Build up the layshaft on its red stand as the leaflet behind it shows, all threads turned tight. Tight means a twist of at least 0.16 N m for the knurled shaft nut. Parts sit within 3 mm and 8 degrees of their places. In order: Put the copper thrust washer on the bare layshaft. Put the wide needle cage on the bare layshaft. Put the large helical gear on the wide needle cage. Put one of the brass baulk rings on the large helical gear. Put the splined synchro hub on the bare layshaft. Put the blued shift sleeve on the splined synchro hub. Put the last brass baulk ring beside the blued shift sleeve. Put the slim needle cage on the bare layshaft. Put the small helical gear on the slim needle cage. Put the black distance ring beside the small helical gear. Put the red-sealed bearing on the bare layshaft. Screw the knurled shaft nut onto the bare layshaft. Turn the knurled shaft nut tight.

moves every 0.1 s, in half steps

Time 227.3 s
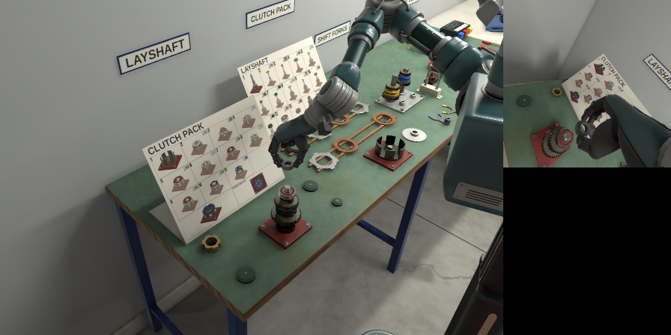C539 R521675470500600500402500519025t516527624i524569625m506566625r490543555l478542551e584597533

R500524500502480501500
R499534504501472503500
R499540504499466502500
R499540504500466500500t500511497m500495498
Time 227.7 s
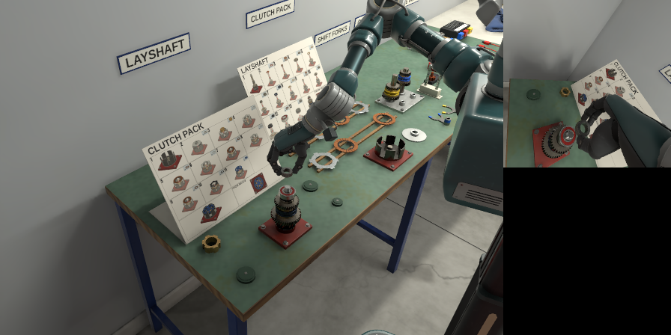C539 R521682471500600500400500498025t516527624i524568625m506567625r490543555l478542551e587601537

R499532502500474500500t500509498i499494499m500496498
R498520499500482500500t500508498i499495499
R499508497
hold
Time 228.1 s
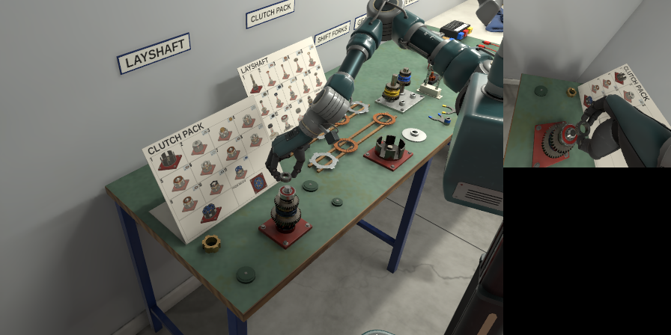C539 R520686472500600500401500487026t516527624i523568626m507567625r490543555l478542551e588604538

R503500497
hold
R503502497
R506512494
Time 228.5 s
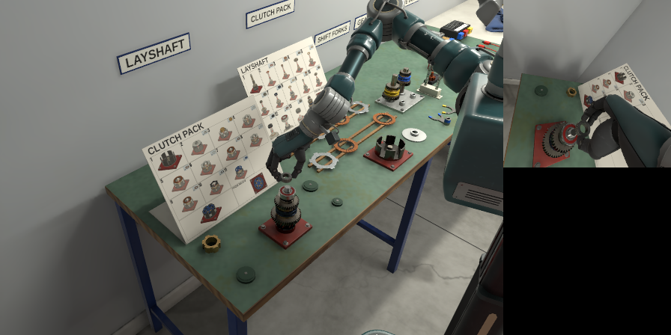C539 R521686471500600500401500487026t516527624i523568626m507567624r490543555l478542551e588604538

R511524491
R509530492
R504530495
R501524496
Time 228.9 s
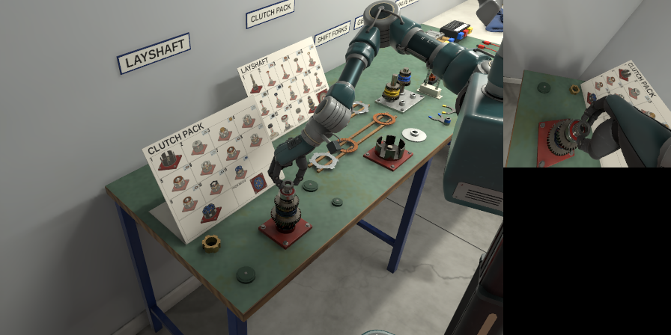C539 R522693471500600500401500487026t516527624i523568626m507567624r490543555l478542551e587609538

R501516496
R501508498
hold
Rt501510498
Rt501512497i499494498
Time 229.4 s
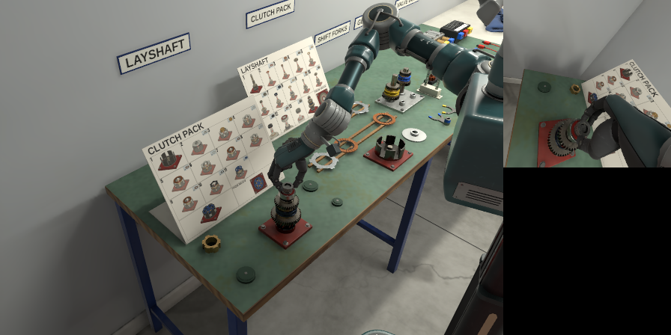C539 R522694470500600500401500487026t516527624i523568625m507566624r490543555l478542551e586610538

Rt501516496i499492498m499494498r500500501
R501502498500510500500t502525491i499487496m499489496l500500501
R501502498500524500500t503531488i498484495m499486495
R501502498500548500500i498483495e473514481
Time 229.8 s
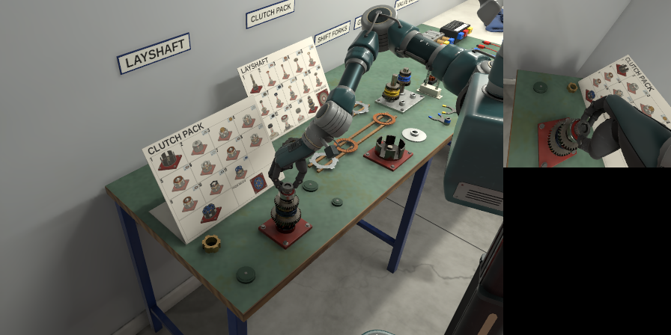C539 R522694471500600499400500499023t515528624i524568625m506565624r490543557l478542552e585612538

R501502498501572498500t504531488l501500500
R501502498501594498500m500487495r499501499
R500502500503606499500
R500502500502610501500t504529489i497485496m500489496l500500499
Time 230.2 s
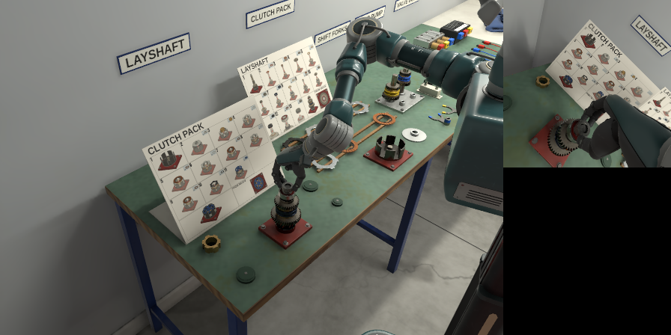C539 R522694470500600499422501562023t515527624i524567625m506564624r490543556l478542551e574616529

R500502500502612501500t503528490i497486496m500490496e439534434
R500502500503612499500t504526491i498488497m500491497e443514431
R500502500503612499500t504524492i498489497m500493497
R499502502503612499500t504522493i499490497
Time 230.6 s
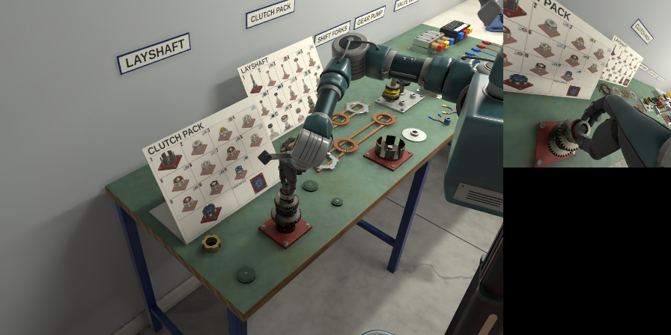C539 R522694470500600500490500600024t514527624i524567625m506565624r489543556l478542551e563622515

R501502503501610498500t505521493m500493497
R501502503501610498500t505521494i499491498m500494498
R501500503500612500500t506523493m500493498
R501500503502612501500t506528491i498489497m500492497
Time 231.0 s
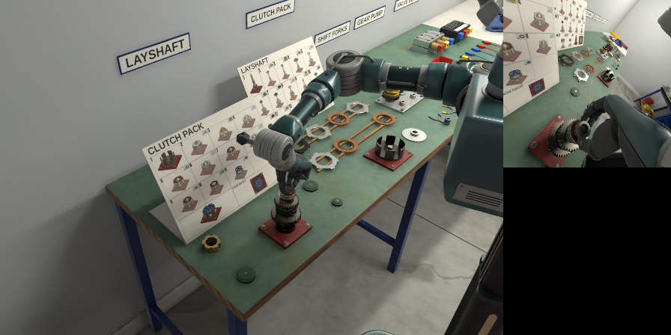C539 R522694470499600499565501576024t513526624i524566625m506565624r489543556l478542551e559630509

R503500503503612499500e487430483
R503500503501612498500t507527491e489420494
R503498503500612500500t507526491
R503498503498612499500
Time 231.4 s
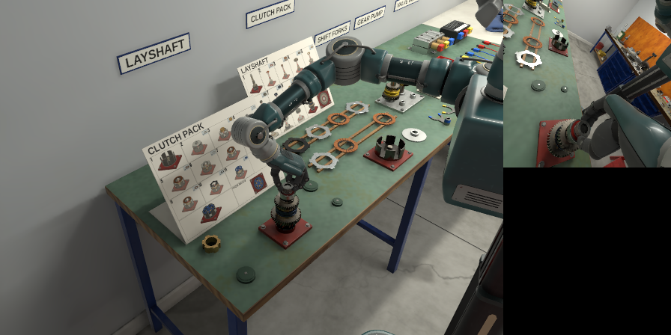C539 R522694469500600500600500507024t514527624i524566625m506564624r489543556l478542551e559621508

R505500504500612500500
R505498504500612500500
R506498502501610498500
R506498502499610497500t507525492i498489497e562516575
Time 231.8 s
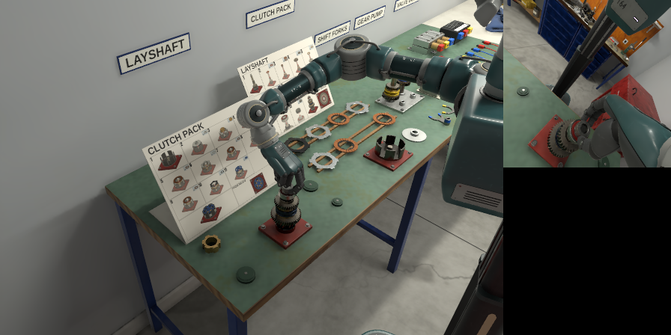C539 R521694470500600501574501433024t514527624i524567625m506564624r489543556l478542551e567624520

R506498502498612499500
R506498500500612500500
R507498498500610500500
R507500498500608500500t507523493i499489497m500492498
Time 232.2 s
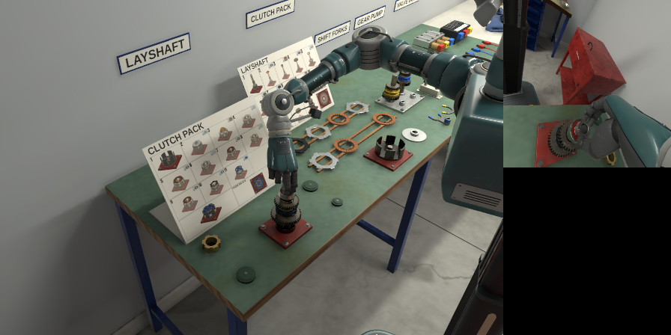C539 R521694470499600501503501400024t514527624i523567625m506565624r489543556l478542551e581624535

R506500496498602499500
R506498494498572499500
R506498494498532499500t507521493i498489497m500493497
hold
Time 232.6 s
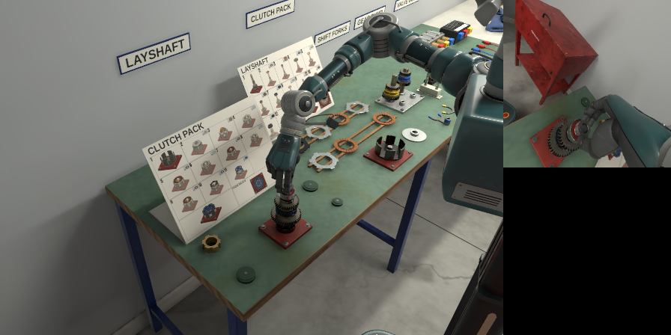C539 R521694470500600500462500407024t515527624i524567625m506565625r489543556l478542551e589617540

Rt507520494i498490497
Rt506519494m500494498
Rt502509498i500496499m500497499
Rt499500500i501500500m500501500
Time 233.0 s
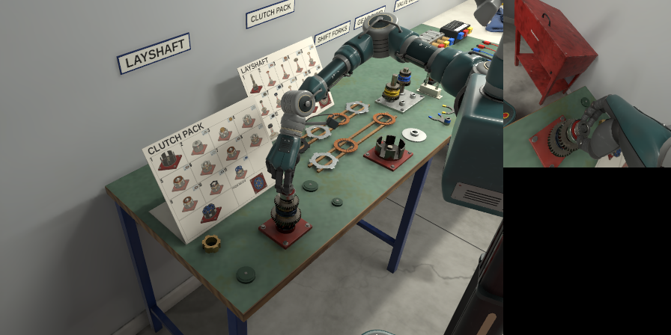C539 R521694470500600500462500407025t515526624i523568625m506565625r489543556l478542551e589617540

R506500494500494500500t500499500i500501500
R506500494500486500500t500499500i500502500m500502500
R504498495500464500500t501499500i500503500m500502500
R501498496500440500500t501497500i500504500m500503500
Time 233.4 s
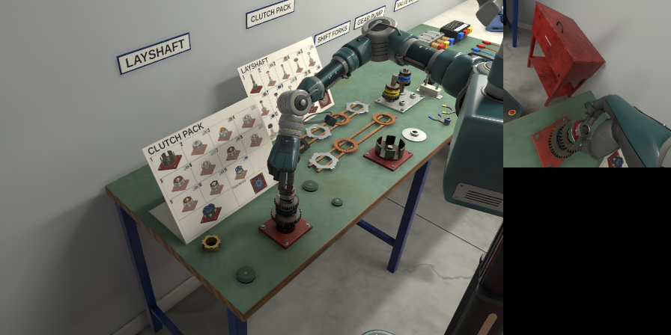C539 R522694470499600500480500402031t515524624i524570625m506568625r489543556l478542551e588620540

R501500498500418500500t501496500m500504500r500498503l500499504
R501500498500402500500t500497500i500501500r500499503l500499503
R501498496500392500500t500499500r500498506l501498506
R501498496500388500500m501501500r500499503l501499502
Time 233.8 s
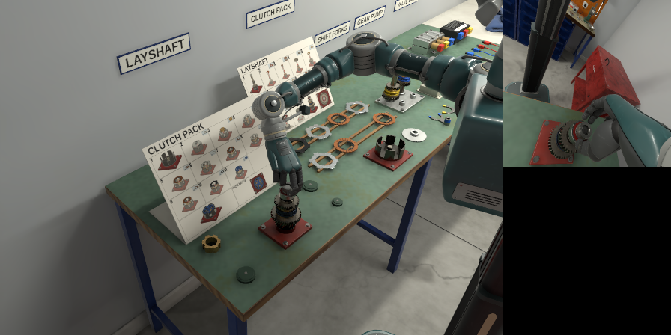C539 R522694470500600499550500413036t515521624i524572625m506572625r490541561l478540555e576626531

R501498496502388501500r501497504l501498503
R503500499502388501500r501498503l501499503
R503500499502390501500r500499503l501500504e444484425
R500500500502390501500r500500502l500500502
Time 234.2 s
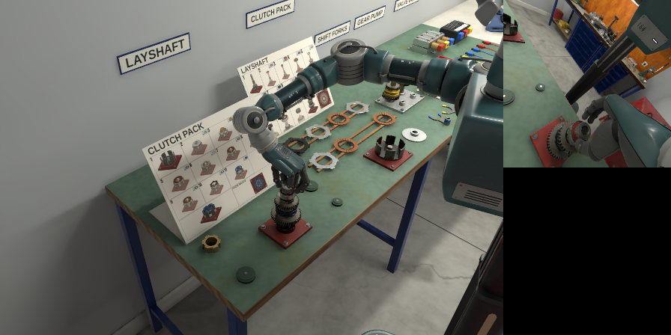C539 R522694470500600499597500477036t515521624i524572625m507572625r490539564l479539559e563626516

R500498500504388501500
R500500500504388501500r500501501
R501498498501388503500r500501501e480470464
R501498498501390503500e487446470
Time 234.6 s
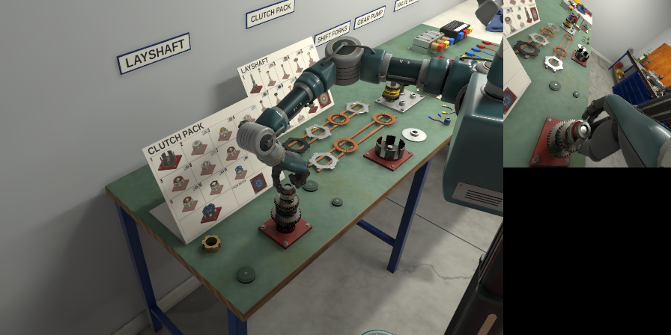C539 R522694470500600499583501555036t515521624i524572625m507572625r490540566l478539559e558620506

R500498500502390501500
R500498500502390501500
R501500498500390500500
R501500498500390500500
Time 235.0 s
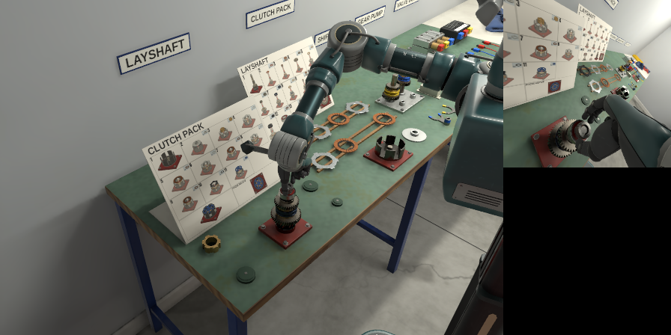C539 R522694470500600500517500598036t515521624i524572625m507572625r490540566l478539559e558611505

R501500498500390500500
R501498498500390500500e531478548
R501498498500390500500e542506571
R501500498499390502500
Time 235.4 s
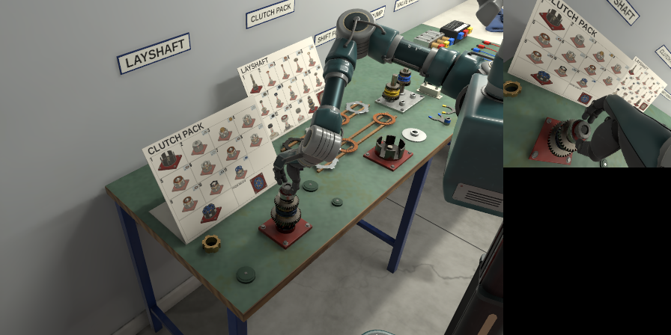C539 R522694470501600500440500580036t515521624i524572625m507572625r490540566l478539559e564606515

R499500497499390502500
R499498496499390502500
R499498496499390502500
R501498498499392502500
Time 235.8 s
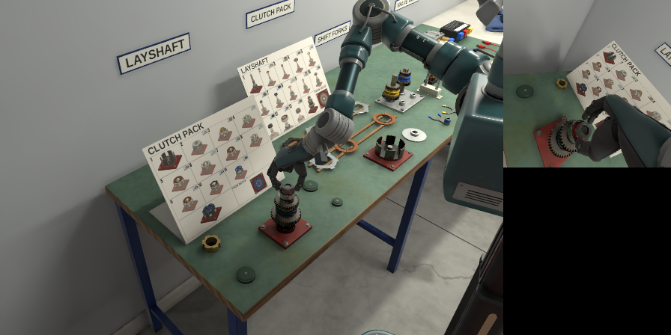C539 R522694470500600500401500512036t515521624i524572625m507572625r490540566l478539559e577602529

R501498498499424502500
R498498499499466502500
hold
hold
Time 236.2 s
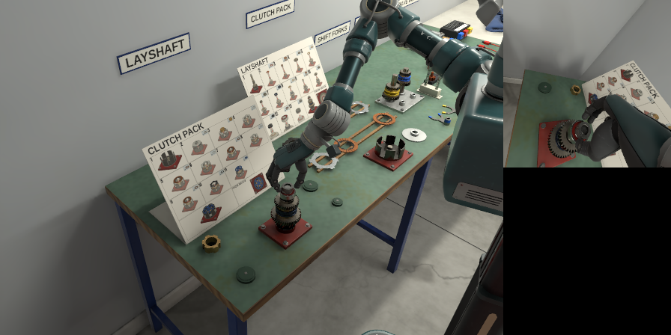C539 R521694470499600500401499486036t515521624i524572625m507572625r490540566l478539559e582600533

Rt500501500i500499500m500499500
R501500498500504500500t500505500i500495500m500495500e504510508
R501500498500508500500e502518507
R501500496500514500500t500505500i500495500m500495500e500520506
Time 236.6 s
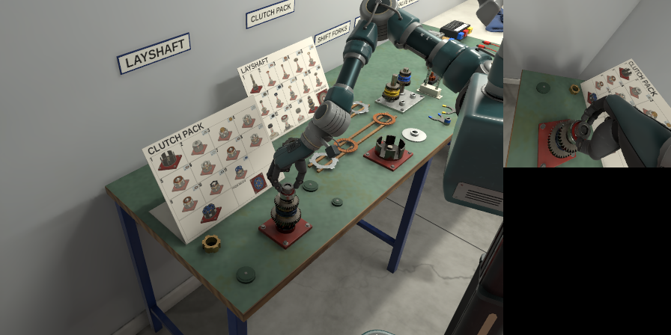C539 R522694470499600500400499490029t515524625i524568625m507568625r490540566l478539559e583602534

R501500496500530500500t500501500i500499500m499500500
R501500498501550498500t501510498i499496499m499497499r500500499
R501500498501578498500t502522493i499490497m499491496r500500497l501501498
R501500498500600500500t504533488i498484495m500485494
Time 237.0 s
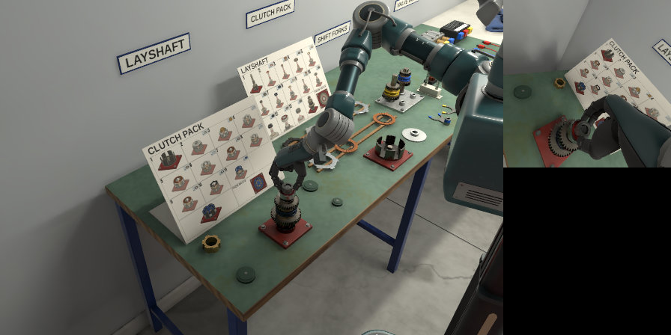C539 R522694470500600499406501534025t514526624i524566625m506566624r490540564l479539558e577607531

R499500497502612501500i498484495r500500497l501501497
R499498497502614501500t505532488i497483495m500486495r500500497
R501500498503614499500t506533487l500500498e445528436
R500500500501614498500t507531488i498485495m499487495r500500497l500500498e453522436
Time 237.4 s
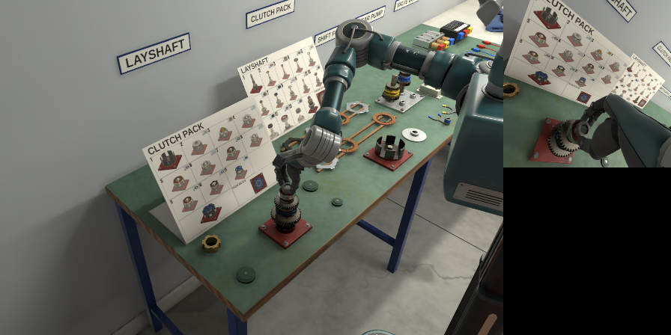C539 R522694470500600499461500592023t513527624i524565625m506565624r490540561l479540555e565614518

R500500500501614498500t507528490i498486496m499489496l500500498
R500500500503614499500t506524492i498489496m500491496r500500497l500501498
R500500500503614499500t505521494i498490497m500493497l500501498
R502500501500614500500t505518495i498492498m500494498r500501498l500501498
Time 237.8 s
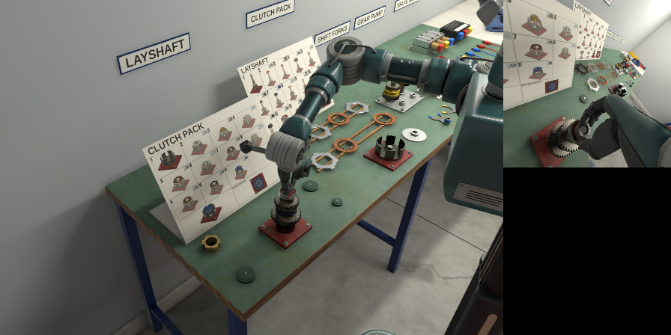C539 R522694470500600500542500591024t514526624i524566625m506565624r490540558l479541553e559621508

R502498501500614500500t505517495m500495498l500501498
R502498501500614500500
R502500501500614500500t504518495i499491497m500494498r499501499l500501499e497462497
R502498501500614500500t504522493i498488496m500492497
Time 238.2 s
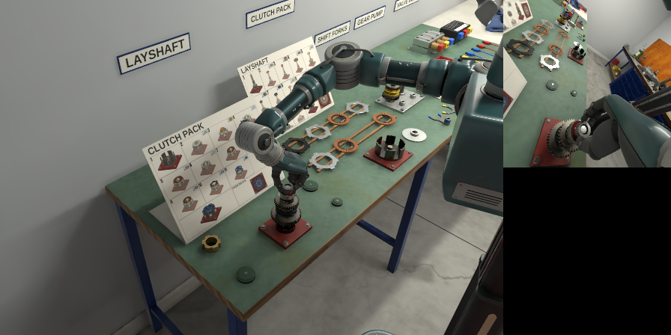C539 R522694470500600500595500531025t515526624i524566625m506565625r490541557l478542551e558624507

R502498501502616501500t504529490i498486495m500490496r499501499
R503498503500616500500t505530489i498485495m500489495r500502499
R503498503500616500500i498485495
R504498501498614499500
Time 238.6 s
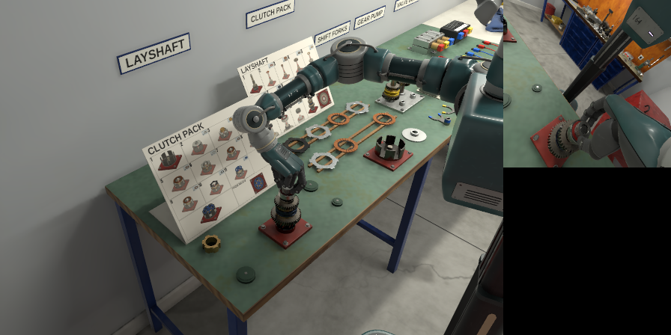C539 R522695470500600501587500451024t514526624i524565625m506564624r490543556l478542551e564625516

R504498501498614499500
R504498501500614500500t506527491i498487496m500490496
R504498499500616500500t506525492m500491497
R503498499500614500500t506523493i498488497m500491497
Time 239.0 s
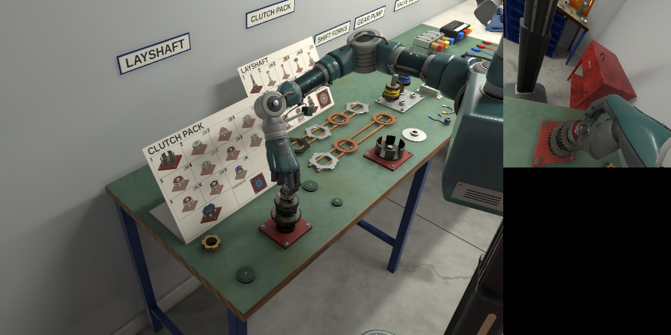C539 R521695470500600501523500403024t513526624i524566625m506565625r490543556l478542551e577625532

R503498499500608500500t507522493i498489497m500492497
R503498499499600502500t507520494i498489497m500492497
R503498497499572502500t506518495i498490497m500493497
R503498497499534502500
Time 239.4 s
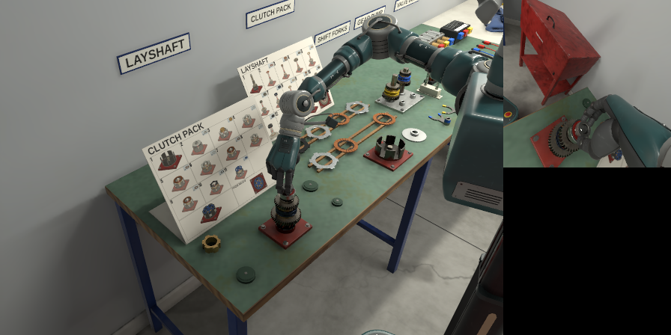C539 R521694470500600500464500407024t515526624i524566626m506565625r490543556l478542551e588618540

R503498497500510500500i498489497
Rt505520494m500492497
Rt505522493i498488496m500491497
Rt502511498i499494499m500496499
R503498497500498500500t500499500i501500500m500501500
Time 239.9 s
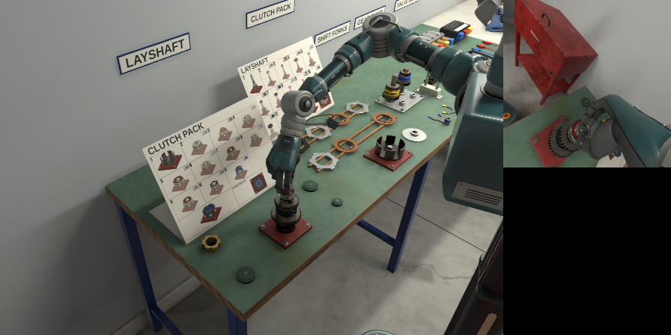C539 R521695470500600500462500408025t515526624i523567625m506565625r490543556l478542551e589617540

R503498497500494500500i500501500
R503500497500486500500t500498500i500502500m500502500
R503500497499468502500t501498500i500502500m500502500
R501500498499444502500t501497500i500503500m500503500
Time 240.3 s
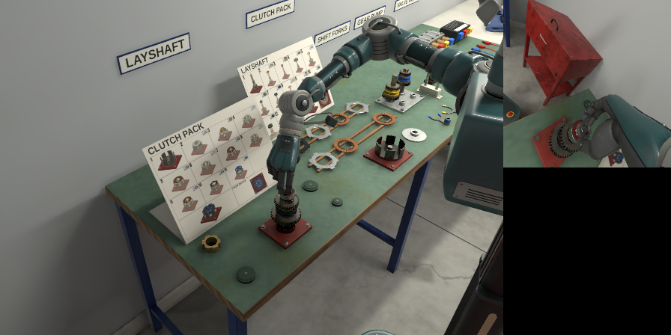C539 R522694470500600500473500404030t514524624i524569626m506568625r490543556l478542551e588620540

R501500498502420501500t500497500i500503500m500503500
R499500496502402501500t500498500i500503500
R499498496500392500500r500499502l500499501
R501498496500388500500r500496504l501497503
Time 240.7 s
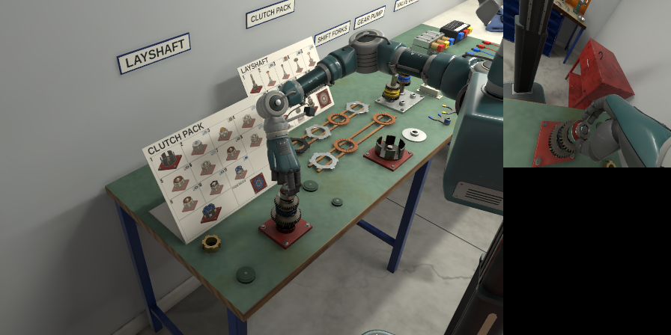C539 R522695470500600500539500408035t515521624i524572626m506571625r490543556l478542551e576626531

R503500499500388500500m501501500r500499505l500499504
R503500499502390501500r500499503l500499503
R503500499502390501500r500501505l501499505
R501498498502388501500e451482429
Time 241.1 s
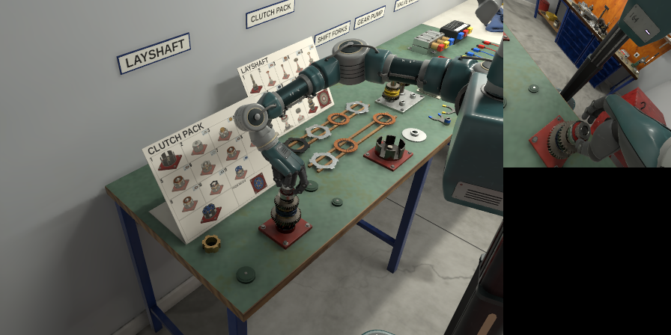C539 R522694470500600499594500465036t515521624i524572626m507572625r490541561l478540556e564626516

R500500500502388501500l501500504
R500498500503390503500r500500502l500500502
R500498500501390503500
R500500500502388501500r500499501
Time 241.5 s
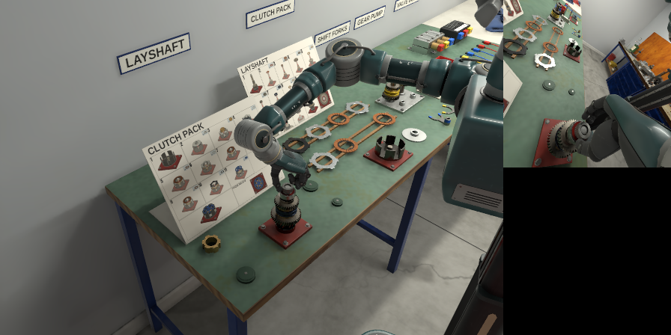C539 R522694470500600499590501544036t515521624i524572626m507572625r490541565l479539559e558621507

R500500500502388501500r500499501
R501500498502390501500
R501500498502390501500e508454509
R501500498500390500500
